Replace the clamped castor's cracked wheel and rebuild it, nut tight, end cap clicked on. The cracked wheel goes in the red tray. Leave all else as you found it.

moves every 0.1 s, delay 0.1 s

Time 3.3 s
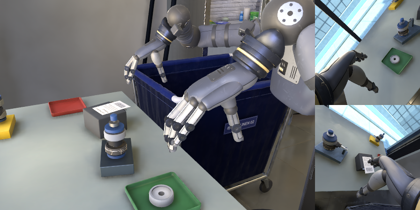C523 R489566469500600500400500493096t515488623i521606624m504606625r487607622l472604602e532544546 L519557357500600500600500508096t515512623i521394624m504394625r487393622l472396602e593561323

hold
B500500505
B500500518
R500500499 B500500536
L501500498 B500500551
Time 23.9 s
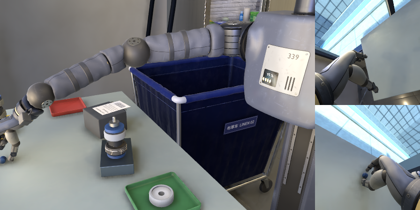C523 R385610422484599497403484482016t515525624i516569626m506543574r490540566l479539560e481544470 L554557306500600500585500552096t515512623i521394624m504394625r487393622l472396602e635561309

hold
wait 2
Rt500504501i500494500
hold
Rt500505500i500494500
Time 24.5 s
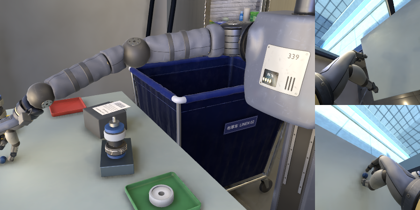C523 R385609422485599497403484482014t515526625i516566626m506543574r490540566l479539560e481544470 L554557306500600500585500552096t515512623i521394624m504394625r487393622l472396602e635561309

Rt500506500i500494500
Rt500506500i500494500
Rt500505500i501493500
Rt500503498i501495498r500500499
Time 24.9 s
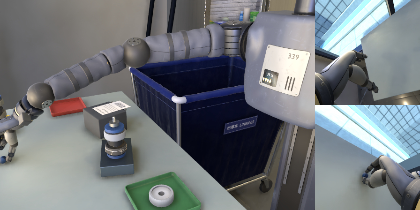C523 R385609422484599497403484482006t515531625i515560627m506543574r490540566l479539560e481544470 L554557306500600500585500552096t515512623i521394624m504394625r487393622l472396602e635561309

Rt501508497i502491496m500500497r500500497l500500498
R501497501l500500497
R503489501t500506499i500496499m500500497r500500497
R509481498500499500500t500505499m500500497r500500497l500500497e497478515
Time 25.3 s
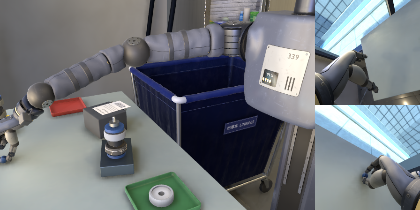C523 R385609422485599498403484482005t515531624i516558625m507543572r490540564l479539557e481544471 L554557306500600500585500552096t515512623i521394624m504394625r487393622l472396602e635561309

R520478494500497500500m500500497l500501498e497470522 Le501500500
R531482488500496500500m500500497r500501498e498469523
R539491481500494500500
R543498475500492498500
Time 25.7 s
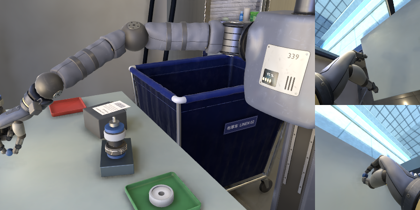C523 R397601417484599496404484476005t515531624i516559626m507544568r490541561l479540555e480531481 L554557306500600500585500552096t515512623i521394624m504394625r487393622l472396602e635560309

R544501473501491496500t501506498i501493498m500500499r500501499l500500499
R543500473501491495500t500507498m500500498r500501498
R543500473502492494500t500506498l500501498e502490498
R538504476502493494500t500507498e501492492
